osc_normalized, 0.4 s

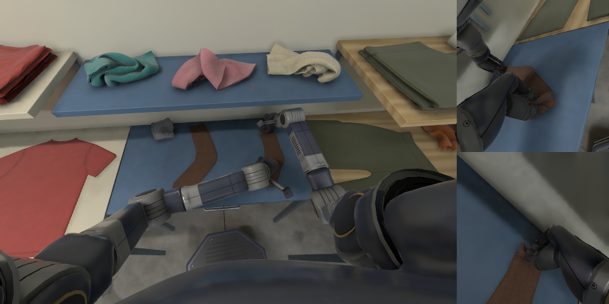R 585 -285 816, 1 0 -100, 100 3 1, 0, tips 14 38 125, 21 51 126, 4 52 126, -13 47 121, -28 49 109. L 351 -216 816, 2 -2 -100, -70 71 -3, 0, tips 15 -33 125, 21 -50 125, 2 -47 125, -13 -47 122, -28 -49 109. Base. Head -10 58. Camera 99 -12 1463, 52 -9 -85, -17 -99 0

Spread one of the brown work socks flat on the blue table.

[-0.001, 0.001, 0.173, -0.001, -0.173, 0.007, 1.00, 0.000, 0.000, 0.000, 0.000, 0.000, 0.000, 0.000, 0.000, 0.000, 0.000, 0.000, 0.000, 0.000, 0.000, 0.000, 0.018, 0.001, 0.171, 0.002, 0.006, -0.013, 1.00, 0.000, 0.000, 0.000, 0.000, 0.000, 0.000, 0.000, 0.000, 0.000, 0.000, 0.000, 0.000, 0.000, 0.000, 0.000, 0.000, 0.000, 0.000, 0.000, 0.000]
